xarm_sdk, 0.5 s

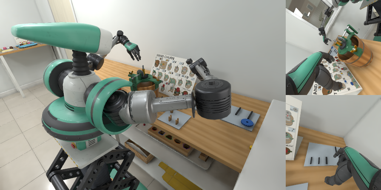R 599 -300 186, 6 12 -99, 88 -48 0, 49, tips 15 3 124, 15 90 125, 6 43 74, -10 40 66, -21 39 60. L 627 284 278, 23 -29 -93, 27 94 -22, 76, tips 16 -1 124, 24 -93 126, 6 -92 125, -10 -40 66, -21 -39 60. Base. Camera -188 -598 669, 59 62 -52, 68 -73 -9
right.set_servo_cartesian([599.5, -300.2, 186.4, -179.8, -7.5, 61.1])
right.set_gripper_position(431)
right.move_thumb(15.1, 3.2, 124.4)
right.move_index(15.3, 90.4, 125.0)
right.move_middle(6.0, 43.3, 74.5)
right.move_ring(-9.8, 40.3, 66.2)
right.move_little(-21.4, 39.0, 60.0)
left.set_servo_cartesian([627.4, 284.5, 277.6, -166.4, 17.3, 168.2])
left.set_gripper_position(676)
left.move_thumb(15.5, -1.2, 124.5)
left.move_index(23.8, -92.5, 125.6)
left.move_middle(6.2, -92.4, 125.4)
left.move_ring(-10.0, -40.2, 65.8)
left.move_little(-21.2, -38.8, 60.0)
base.move(0.0, 0.0, 0.0)

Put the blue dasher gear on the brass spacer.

right.set_servo_cartesian([645.8, -429.9, 139.9, -180.3, -9.1, 50.3])
right.set_gripper_position(434)
right.move_thumb(15.1, 2.9, 124.1)
right.move_index(15.4, 90.6, 125.0)
right.move_middle(5.8, 43.3, 74.0)
right.move_ring(-9.9, 40.4, 65.4)
right.move_little(-20.9, 39.0, 59.3)
left.set_servo_cartesian([627.5, 284.7, 277.5, -166.4, 17.2, 168.2])
left.set_gripper_position(674)
left.move_thumb(15.5, -1.4, 124.5)
left.move_middle(6.2, -92.7, 125.4)
left.move_ring(-10.1, -40.2, 66.0)
left.move_little(-20.9, -38.7, 59.9)
base.move(-0.1, -0.1, 0.0)
